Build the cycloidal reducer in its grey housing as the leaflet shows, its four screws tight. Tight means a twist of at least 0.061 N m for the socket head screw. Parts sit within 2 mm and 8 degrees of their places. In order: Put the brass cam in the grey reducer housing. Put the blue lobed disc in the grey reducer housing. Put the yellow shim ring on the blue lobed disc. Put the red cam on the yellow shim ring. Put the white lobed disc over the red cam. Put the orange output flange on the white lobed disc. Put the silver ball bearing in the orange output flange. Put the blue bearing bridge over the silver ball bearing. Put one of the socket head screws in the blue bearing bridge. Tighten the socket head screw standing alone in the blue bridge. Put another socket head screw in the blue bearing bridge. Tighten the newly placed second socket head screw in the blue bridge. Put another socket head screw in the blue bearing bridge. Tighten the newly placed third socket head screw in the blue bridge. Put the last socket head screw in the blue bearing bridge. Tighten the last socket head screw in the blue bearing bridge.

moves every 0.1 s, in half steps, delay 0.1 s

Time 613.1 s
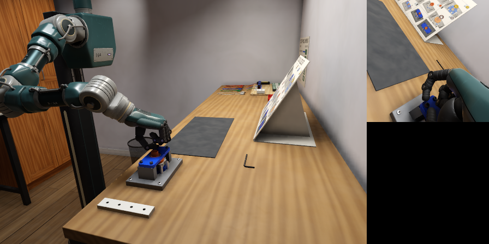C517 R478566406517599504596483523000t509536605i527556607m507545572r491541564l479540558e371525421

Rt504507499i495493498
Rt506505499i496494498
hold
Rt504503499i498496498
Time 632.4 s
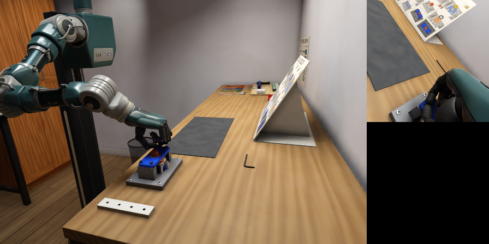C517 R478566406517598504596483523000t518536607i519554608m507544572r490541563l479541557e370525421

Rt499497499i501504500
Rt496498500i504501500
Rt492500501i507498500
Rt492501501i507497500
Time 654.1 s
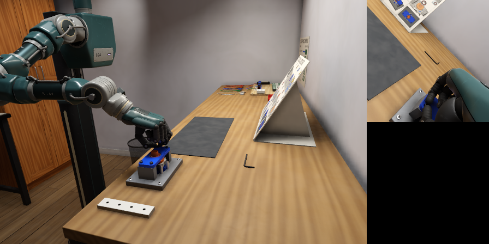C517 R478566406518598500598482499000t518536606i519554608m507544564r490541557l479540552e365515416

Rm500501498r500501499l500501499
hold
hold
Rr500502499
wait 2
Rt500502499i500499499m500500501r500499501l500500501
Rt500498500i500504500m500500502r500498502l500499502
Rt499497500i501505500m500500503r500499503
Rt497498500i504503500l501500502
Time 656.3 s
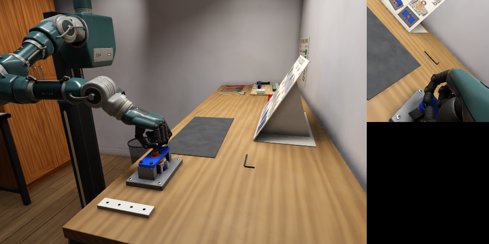C517 R478566406518598500598482500000t513537607i523553609m507545568r490541562l478541556e365515416

Rt506505497i498495496
Rt505506497
hold
Rt502499500i499501500
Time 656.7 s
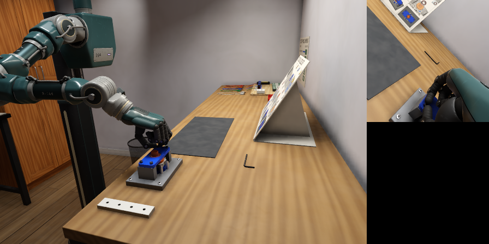C517 R478566405518598500598482500000t517537606i520554609m507545569r490541562l478541556e365515416

Rt502498500i499504500
Rt502497500i499505500
Rt498497500i501503500
R499498503t494498500i505500500
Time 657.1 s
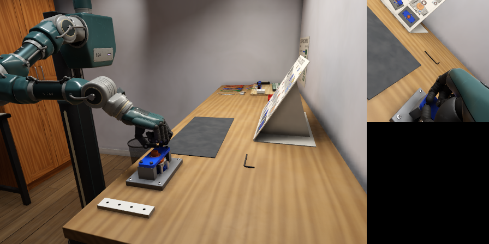C517 R478566406518598500598482500001t519535606i519558608m507545569r490541562l478541556e365515416

Rt491500501i508498500
Rt491502501i507497500
Rt496503500i502496499
Rt501505499i498494498
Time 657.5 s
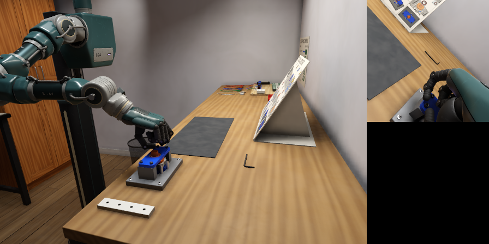C517 R478566406518598500598482500001t511535606i526557608m507545569r490541562l478541556e365515416

Rt505507498i495492497
Rt506505499
hold
hold
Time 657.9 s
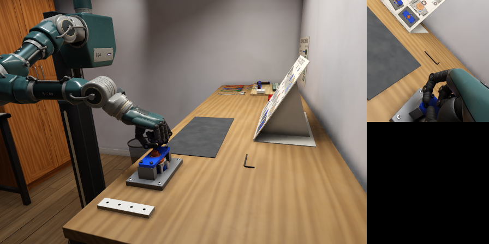C517 R478566406518598500598482500000t511538606i524553608m507545569r490541562l478541556e365515416

Rt505505498i497495497
Rt505505497
Rt506505497
Ri498495496
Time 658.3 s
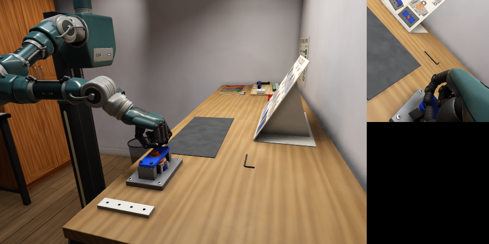C517 R478566406518598500598482500000t514537607i522554609m507545569r490541562l478541556e365515416

Rt505506497
hold
Rt502500499i499500500
Rt502498499i500503500
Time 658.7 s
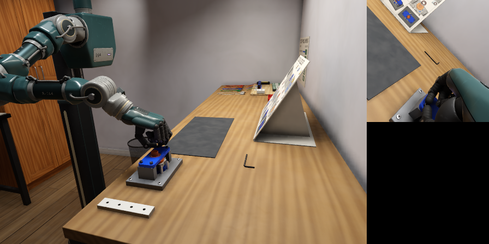C517 R478566406518598500598482500000t518536607i519554608m507545569r490541562l478541556e365515416

Rt502497499i499505500
Rt500497500i500504500
R499496503t495499500i503502500
Rt491500500i507499500
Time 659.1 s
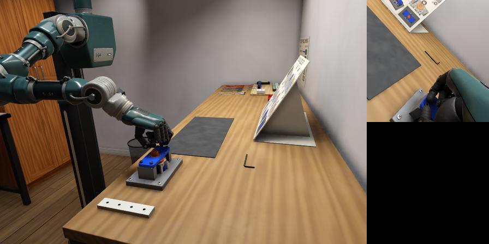C517 R478566406518598500598482500003t520534606i518558608m507545569r490541562l478541556e365515416

Rt490502500i508497500
Rt494503500i504496499
Rt500505500i500494499
Rt504507499i496493498
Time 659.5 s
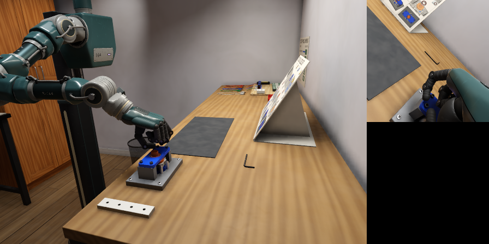C517 R478566406518598500598482500000t509536606i527556608m507545569r490541562l478541556e365515416

Rt506507498i496493498
Rt506504499
hold
Ri497495497
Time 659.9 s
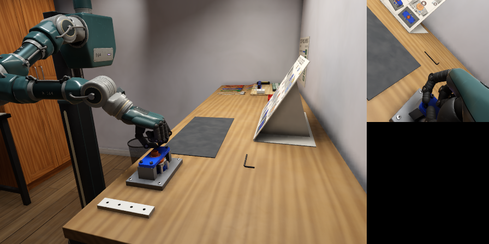C517 R478566406518598500598482500000t511538607i525552608m507545569r490541562l478541556e365515416

Rt505504497i496496497
Rt506505497
Ri497495496
Rt505506496
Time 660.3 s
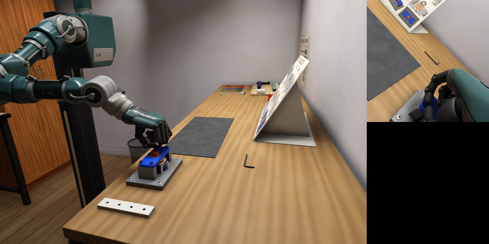C517 R478566406518598500598482500000t515537607i522553609m507545569r490541562l478541556e365515416

hold
Rt504506496i500495497
Rt502499500i499502500
Rt503498499i499505500
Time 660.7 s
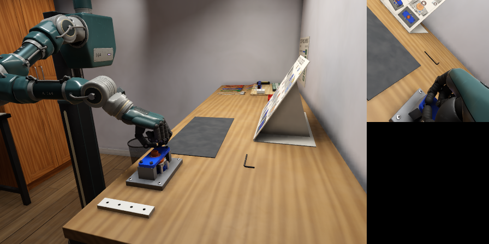C517 R478566406518598500598482500000t517536607i519554608m507545569r490541562l478541556e365515416

Rt501497499
Rt497498500i502503500
Rt493499500i506500500
Rt491501501i508497500
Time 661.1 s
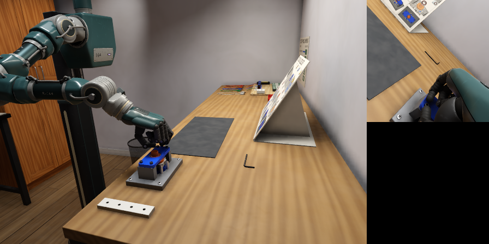C517 R478566406518598500598482500003t518534606i519559608m507545569r490541562l478541556e365515416

Rt493502500i506496500
Rt497504500i501495499
Rt502506499i497494498
Rt505508498i495493497
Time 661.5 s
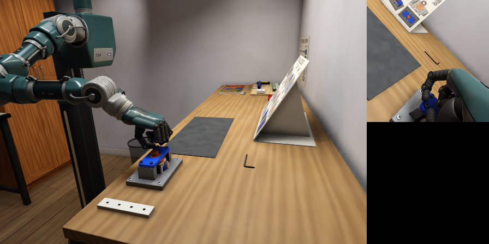C517 R478566406518598500598482500000t509536606i527555608m507545569r490541562l478541556e365515416

Rt506505499
Ri497495498
Rt506504498
R497500504t506504497i498495497
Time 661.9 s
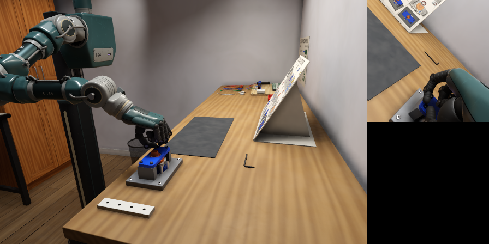C517 R478566406518598500598482499000t511538607i524553608m507545569r490541562l478541556e365515416

Rt506504497i497495497
Rt507505497
Ri498495497
Rt507505496
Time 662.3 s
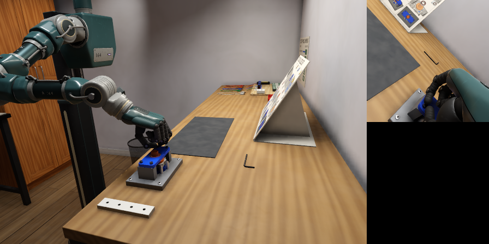C517 R478566405518598500598482499000t513537607i520553608m507545569r490541562l478541556e365515416

Ri500495497
Rt505499499i499501500
Rt505497499i499505500
Rt504496500i500506500
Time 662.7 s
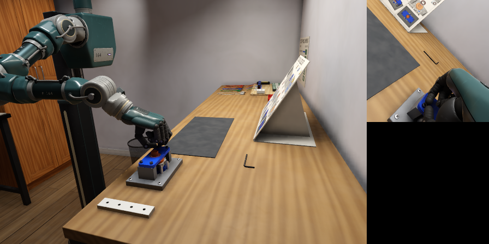C517 R478566405518598500598482499000t516537606i519554608m507545569r490541562l478541556e365515416

Rt499497500
Rt494499500i504501500
Rt491501500i507498500
Rt491502500i507496500
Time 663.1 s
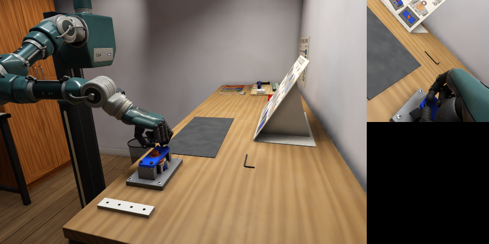C517 R478566406518598500598482500004t517534606i520559608m507545569r490541562l478541556e365515416

Rt496503500i504496499
Rt501505499i499494498
Rt505507499i496493498
Rt505507498i496493498
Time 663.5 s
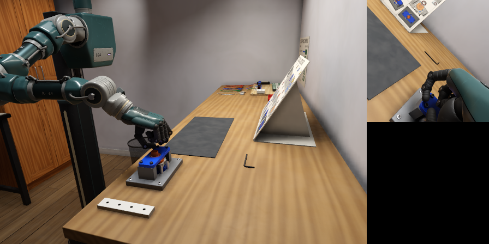C517 R478566406518598500598482500000t510537606i526554607m507545569r490541562l478541556e365515416

Rt505504499i497495498
Ri497495497
Rt506504498
Rt507504498i497495497
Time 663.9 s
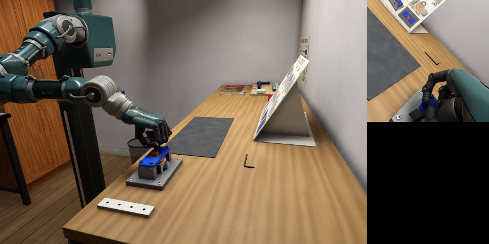C517 R478566406518598500598482500000t511539606i525553608m507545569r490541562l478541556e365515416

Ri496495496
Rt507504497i496495496
Rt507505497
Ri500495497
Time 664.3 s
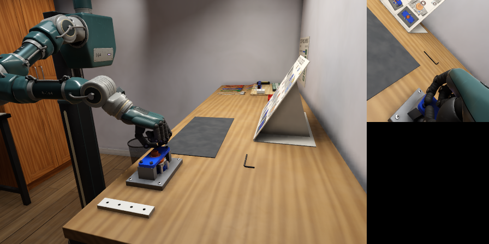C517 R478566405518598500598482499000t514538606i520554608m507545569r490541562l478541556e365515416

Rt506505497
R498500510t504502498i500498498
Rt505498499i500503499
Rt505496500i499506500
hold
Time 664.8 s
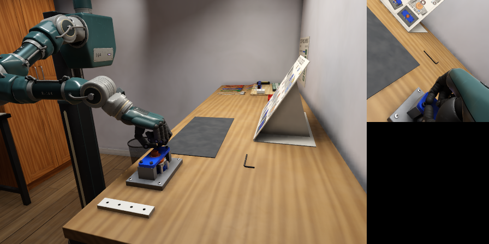C517 R478566405518598500598482499000t517537606i519554607m507545569r490541562l478541556e365515416

Rt500497501
Rt498499500i500501500
Ri501500500
Rt501500500i500500501
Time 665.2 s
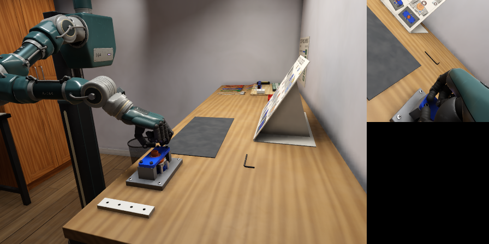C517 R478566406518598500598482500004t519534606i518559608m507545569r490541562l478541556e365515416

Rt500499500i499501500m500499502r500500502l500500501
Rt499499501i499502500m500499504l501499503
Rm500499504r500500502
Rt499498500i500503499r500500502
hold
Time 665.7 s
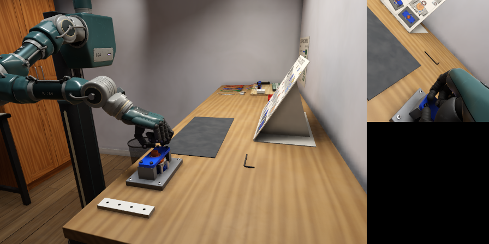C517 R478566406518598500598482500005t518533607i518561608m507544573r490540565l479540559e365515416

R499500503i500501500
hold
R499500503
R499500503
hold
R499500503
hold
R499502503t500499501
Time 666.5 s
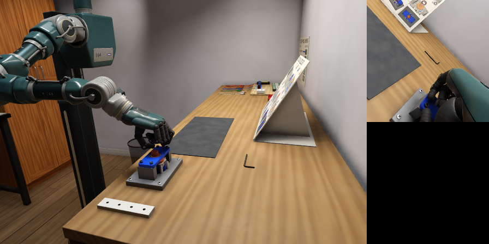C517 R478566406518598500598482500007t518531606i518563608m507543574r490540566l479540559e365515416

hold
R499498503
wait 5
Rt500502501i500497500
Rt500504500i501495500
Rt500504500i501495500
Rt500503500i501495500
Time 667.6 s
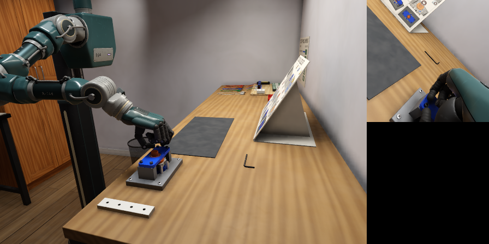C517 R478566406518598500598482500004t518533606i518560608m507543574r490540566l479540559e365515416

Ri500495500
Rt500502500i500495500
Rt500502500i500499500
R499500503t500499500i500499499
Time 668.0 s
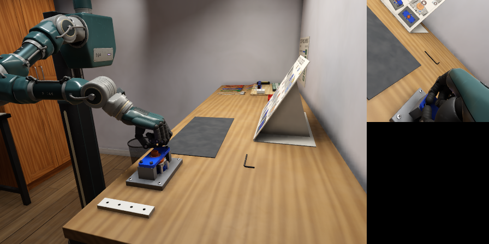C517 R478566406518598500598482499000t518536606i519555609m507543574r490540566l479540559e365515416

R499502503t500502498i501496497m500500499r500500499l500500499
Rm500500497r500500497l500500498
Ri501495498l500500497
Rm500500497r500500497
R499502503t501503499m500500497l500500498
Rt501504499i501495498m500500497r500501498l500501498
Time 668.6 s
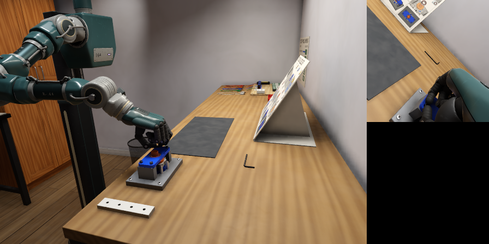C517 R478566406518598500598482499000t518536606i519554608m507544571r490540562l479540557e365516416

hold
Rt501506498i501494497m500500497r500501498l500501498
Ri501493496r499500497l500501498
hold
Rt500507497m500501498r500501498l500501498
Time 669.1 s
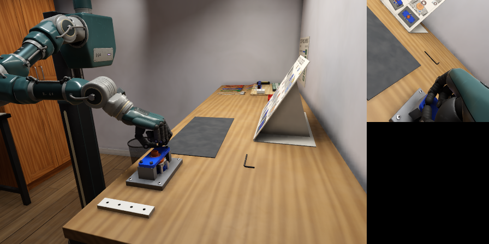C517 R478566406518598500598482499000t518536606i519554608m507544566r490541559l478541554e365516416

hold
hold
Rm500501498r500501499l500500499
hold
hold
R497502504
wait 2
R499502503503506501500
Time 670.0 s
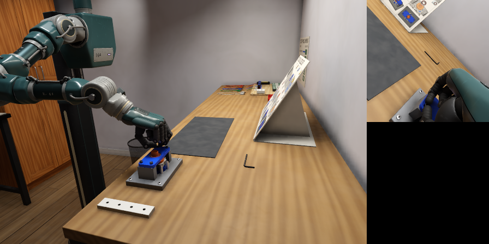C517 R478566406518598500598482499000t518536606i519554608m507546562r490543556l478542551e365516416

R499502503503518501500
R499502503504528500500
R499502503504530500500
R499504503504530500500
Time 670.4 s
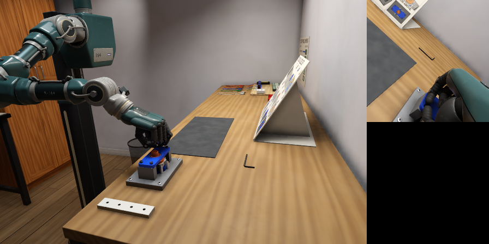C517 R478566406518598500597483485000t517536606i519554608m507546562r490543556l478542551e365517417

R499504503504530500500
R499502503504532500500
R499502503505532502500
R500502504507530501500
